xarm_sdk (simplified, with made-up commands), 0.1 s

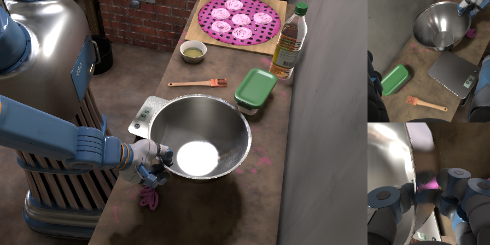R 468 -332 153, 65 30 -70, -48 -55 -69, 6, tips 0 -13 114, 15 17 117, -15 15 118. L 422 24 400, 45 -73 -51, -89 -39 -23, 115, tips 0 72 116, 15 -71 117, -15 -71 117. Camera 548 -742 858, -5 61 -79, 100 10 1
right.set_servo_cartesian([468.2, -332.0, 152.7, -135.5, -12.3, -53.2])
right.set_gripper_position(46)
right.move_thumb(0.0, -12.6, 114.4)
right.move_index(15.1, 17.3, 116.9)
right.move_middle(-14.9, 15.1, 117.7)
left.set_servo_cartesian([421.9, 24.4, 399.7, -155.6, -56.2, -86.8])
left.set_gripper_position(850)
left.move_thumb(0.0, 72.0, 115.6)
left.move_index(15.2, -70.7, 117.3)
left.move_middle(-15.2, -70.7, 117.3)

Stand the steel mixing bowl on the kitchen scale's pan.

right.set_servo_cartesian([445.8, -283.1, 153.4, -135.3, -11.1, -45.2])
right.set_gripper_position(0)
right.move_thumb(0.0, 5.6, 100.2)
right.move_index(15.2, -0.2, 106.8)
right.move_middle(-16.6, -4.8, 102.9)
left.set_servo_cartesian([421.3, 24.5, 400.3, -155.5, -56.2, -86.9])
